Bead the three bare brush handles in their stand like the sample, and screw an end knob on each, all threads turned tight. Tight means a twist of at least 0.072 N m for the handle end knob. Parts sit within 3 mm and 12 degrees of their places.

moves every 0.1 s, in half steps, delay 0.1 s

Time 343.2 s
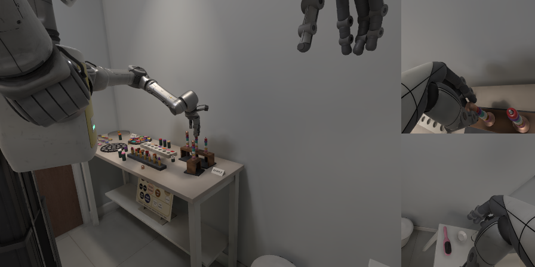C515 R550487338499600500591500541103t509490633i525612635m507613635r489613631e459447270 L493578536500600499491499400012t516464635i526436636m507436635r489457571e412499545

Lt504468485i497516493m499514492
Lt503471487r500500497
L500498500500514500500t503471486i496517493m499514493r500500497
L497498500500548500500t503471486r500500497
L493498500500576500500t502472487m500513494r500499497
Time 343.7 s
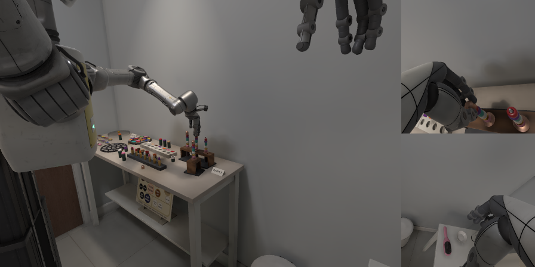C515 R550487338500600500591500541103t509490633i525612635m507613635r489613631e459447270 L493579536500600499483499401006t517459633i526437635m506438634r489456566e412499546

L491498502500588497500t502473488m501512495r500499497e428476512
L493498500500576497500t501483493i498511496m500507497r500500499e439476509
L497498500499542498500t500497499i499504499m499500500r500501501
Lt500501500i500502500m499497501r500501502
Li500502500m499496501
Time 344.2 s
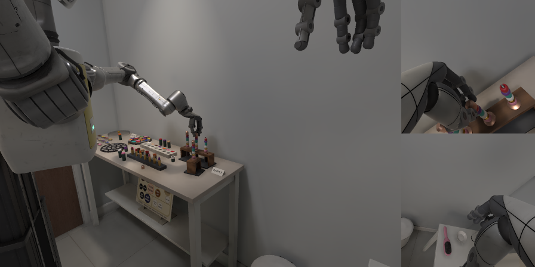C515 R550486338500600500591500541103t509490633i525612635m507613635r489613631e459447270 L492579536500600500433500426007t517460633i526433636m506441633r489456564e397495548

Li500501499
Lt500500499m500497500
Lt500503499i499497499m500495500
Lt499509500i499493499m501490501r500500503
L497498500t498511501i499492500r500500504
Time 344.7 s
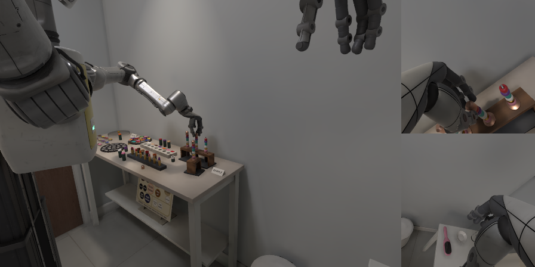C515 R550486338500600500591500541103t509490633i525612635m507613635r489613631e459447270 L492579536500600499433500426014t516464633i526432635m505435634r489457565e397494548

Lt499507501i500496500m501494501r500500505
hold
Lm501499500
Lr500500501
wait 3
L497476500
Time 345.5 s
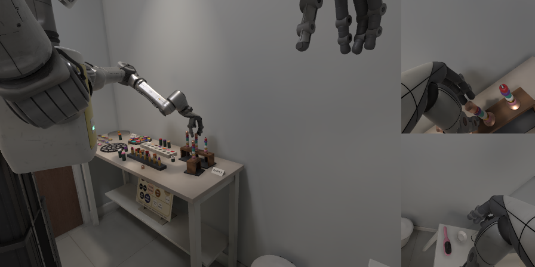C515 R550487338500600500591500541103t509490633i525612635m507613635r489613631e459447270 L492579536500600499433500426030t515472634i526426635m507427635r489457571e397494548

L497452500
L497444500
L499452498
L499470498
hold
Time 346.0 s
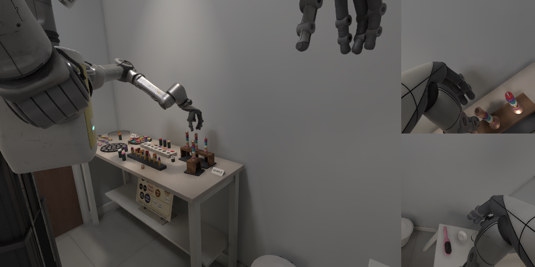C515 R550487338500600500591500541103t509490633i525612635m507613635r489613631e459447270 L492569536501600500433500426030t515472634i526426635m507427635r489457571e394489548

hold
hold
Li500500501
Lt499504501i499495502m500504498
Lt497515503i497482503m499517485
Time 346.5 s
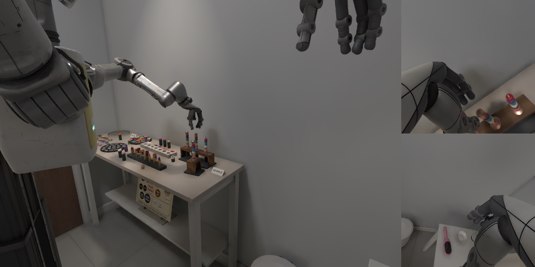C515 R550487338500600500591500541103t509490633i525612635m507613635r489613631e459447270 L492568536500600499433500426030t515473634i526426636m507427635r489457571e394489548

Lt495528501i495472501m499525466
Lt495531498i492470497m500519455
Lt497523496i494479496m501508464
Li495490497m501502483
Lt499505499i498497499m500501494
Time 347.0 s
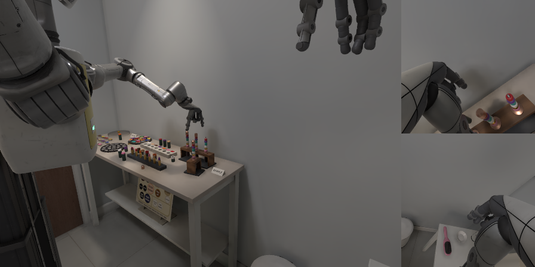C515 R550487338500600500591500541103t509490633i525612635m507613635r489613631e459447270 L492568536500600499433500426071t509507633i518389635m506453585r489457571e394489548

Lm500500497
hold
L494498499t501495501i500505501
L479502496502508503500t501492501i500509501m500500499
L460508490505516504500t502490501i500511501
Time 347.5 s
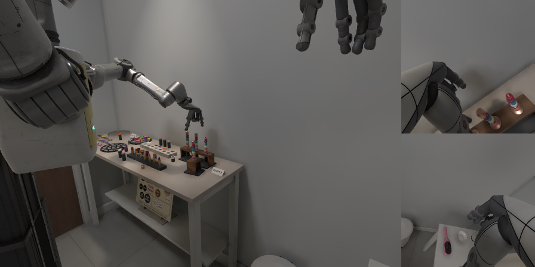C515 R550487338500600500591500541103t509490633i525612635m507613635r489613631e459447270 L491568536500600500432500426070t509508634i516391635m506453581r489457571e394489548

L445516487505522504500t502490500i500510500
L438522485506526505500t502490500i500510498
L438526485506526505500t502490496i500511494
L441528485506526505500t502490493i500510491
L441530485505526506500t502490490i500510490
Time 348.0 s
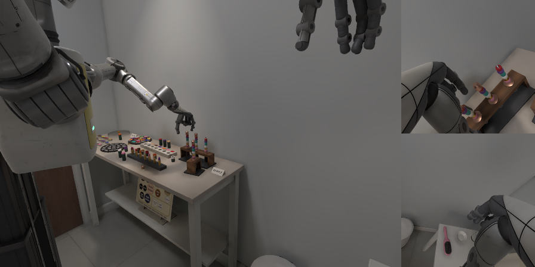C515 R550486338500600500591500541103t509490633i525612635m507613635r489613631e459447270 L477573532496600506418501443043t512491632i516410631m506453580r489457571e383489548

L441530485505526504500t502490492i500509494
L441528485505524504500t502490495i501510497
L441530485506524505500t502491498i501506500e462494496
L441530485508526504500i501504500e465494494
L442530484507526502500i500503500
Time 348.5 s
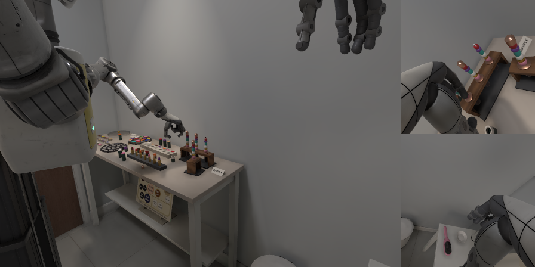C515 R550486338500600500591500541103t509490633i525612635m507613635r489613631e460447270 L461581529494599514407500464021t515476622i517424624m506453580r489457571e371489547

L442532484507526502500t500497500
L442532484507526502500t499504500i500505499
L441532485507526502500t500499500i500501500
L442534486507526502500t500498500
L442534486507524500500
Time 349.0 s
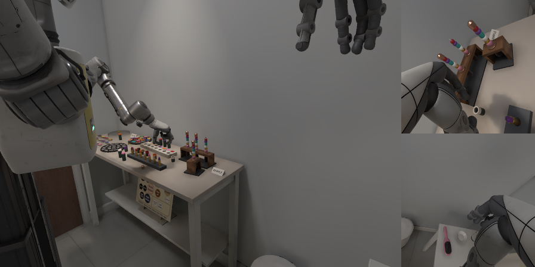C515 R550487338500600500591500541103t509490633i525612635m507613635r489613631e460448270 L446590525497597522401500487018t515475622i518427623m507453580r489457571e361488545

L443534485507524500500
L443536485507526500500
L445536487507526500500
L446536486507526500500
L446538486507524500500
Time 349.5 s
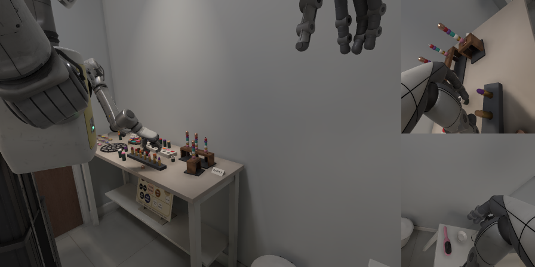C515 R550487338500600500591500541103t509490633i525612635m507613635r489613631e460448270 L432599522504595530401501511016t516472623i517427624m507453580r489457571e354489543

L447540487506522501500
L450542488504516499500
L459544489503510500500e509522506
L468542491e509528506
L484528495498500501500e506518505
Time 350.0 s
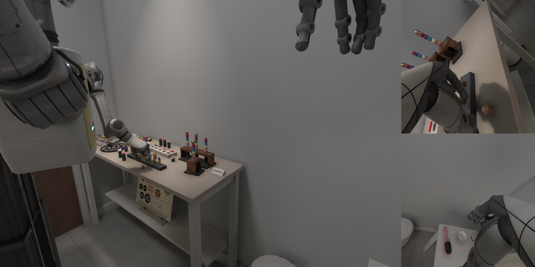C515 R550486338500600500591500541103t509490633i525612635m507613635r489613631e460448270 L420611519509594533403500526016t516472623i517427624m507453580r489457571e353493543

hold
hold
hold
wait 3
L500500500
hold
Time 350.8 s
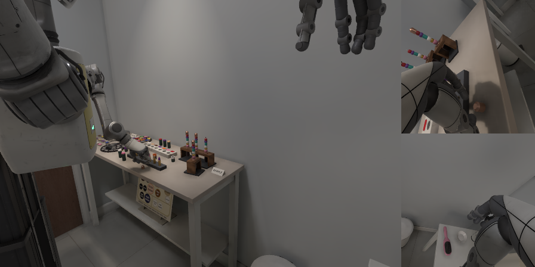C515 R550487338500600500591500541103t509490633i525612635m507613635r489613631e460448270 L419613519509594533403500526016t516472623i517427624m507453580r489457571e353495544

hold
L499498498
hold
L499510498
L499522498t500498500i500501500
L499528498t500497499i500502499
L499526498t501494498i501505498m500500497r500499497
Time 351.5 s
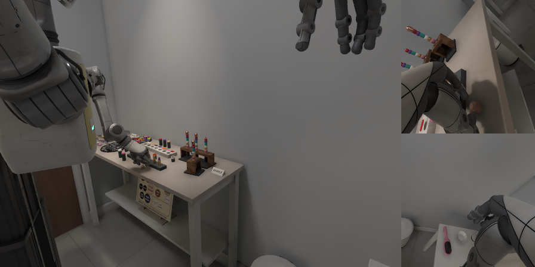C515 R550487338500600500591500541103t509490633i525612635m507613635r489613631e460448270 L419617518509594533403500526015t516471623i517427624m507453580r489457571e354498544

L499516498t500499500i500501500m500499500r500499500
Lt500498500i500502500m500499500r500500499
Lt500502501i500499501m500500502r500501502
Lt500499500
Lt500496500i500504500r500500501
Li500504500
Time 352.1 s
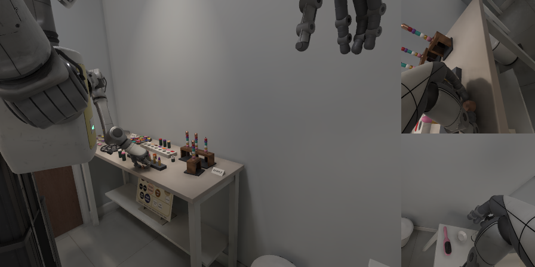C515 R550487338500600500591500541103t509490633i525612635m507613635r489613631e460448270 L419620518509594533403500526011t517468622i518429623m507453580r489457571e356501545

Lt500496500i500505500
Lt501496500i501505500
Lt500499500i500502500
Lt500498499i500502499r500500499
Lt500496499i500504498m500500497r500500497
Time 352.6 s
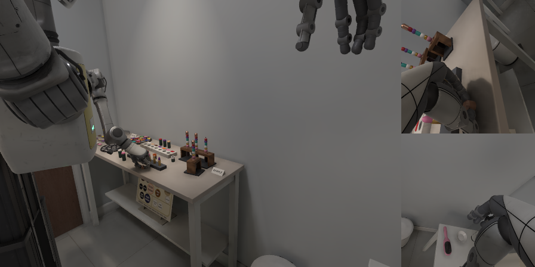C515 R550487338500600500591500541103t509490633i525612635m507613635r489613631e460448270 L419619518509594533403500526005t517464622i518433624m507453580r489457571e356501545

Lt500496499i501504498
Lt500495499i501505498m500500496r500500497
Lm500500497r500500497
Lm500500497r500500497
Lm500500497r500500497
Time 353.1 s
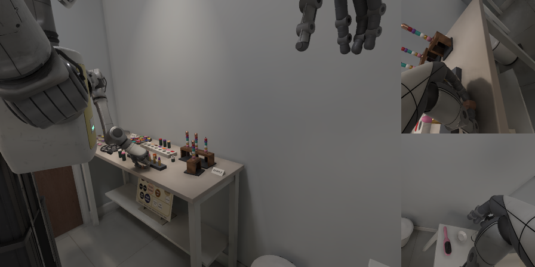C515 R550487338500600500591500541103t509490633i525612635m507613635r489613631e460448270 L419620518509594533403500526004t517464622i519433623m507453575r489456567e356501545

Lm500500497r500499497
L499486498
L500470500m500499497r500499498
L513448500
L527432502
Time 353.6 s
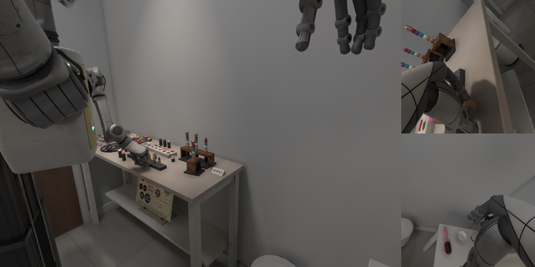C515 R550487338500600500591500541103t509490633i525612635m507613635r489613631e460448270 L419615518508594533403500525004t517464622i518434623m507453571r489455563e355499544

L551424504500498500500
L573424507502496499500
L588432506
L593440507500498500500
L596446507500498500500
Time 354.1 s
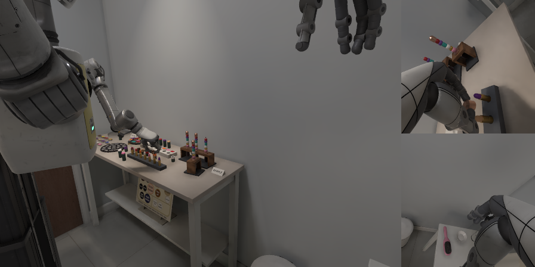C515 R550487338500600500591500541103t509490633i525612635m507613635r489613631e460448270 L437597520508594533403500524005t517464622i518434623m507452570r489455562e355489544

L599448508500496497500e557498515
L602452508e565500516
L603456510502498499500
L602462508
L604462508502496499500
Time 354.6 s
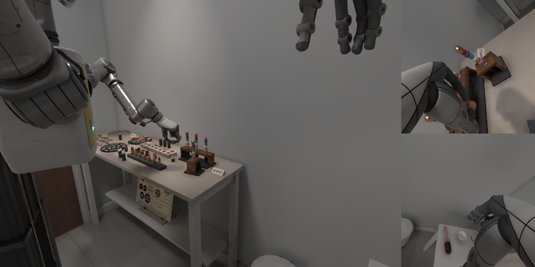C515 R550487338500600500591500541103t509490633i525612635m507613635r489613631e460448270 L464585522507594533402500522005t517463622i518434623m507452570r489455562e369489547

L604464508
L604468508502496499500
L607472509e596492497
L607476509e595492493
L593486507
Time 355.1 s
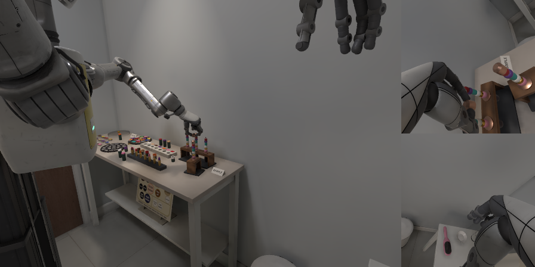C515 R550486338500600500591500541103t509490633i525612635m507613635r489613631e460447270 L493577525506594534402500519005t517463622i518434623m507452570r489455562e392489548

L572498505499498498500
L541500504
hold
hold
L496500501502500499500
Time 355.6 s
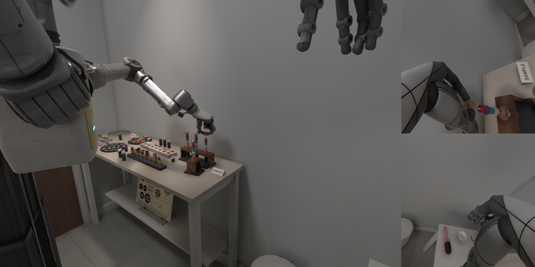C515 R550487338500600500591500541103t509490633i525612635m507613635r489613631e459447270 L506576526506594533402500518005t517463622i518434623m507452570r489455562e405489547

hold
hold
L498504501
L497510502
L497514502
